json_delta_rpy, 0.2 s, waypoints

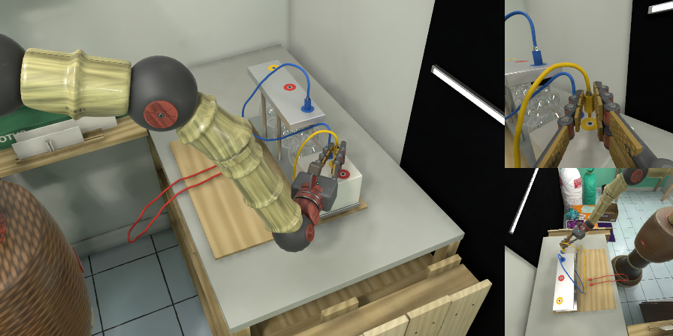R 830 -91 1019, 84 54 -3, 54 -84 0, 16. Camera 240 -734 1773, 36 64 -68, 85 -53 -6

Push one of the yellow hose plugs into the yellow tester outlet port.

{"arm": {"position": {"x": -0.8, "y": -0.6, "z": -5.0}, "grip": 0.00}}
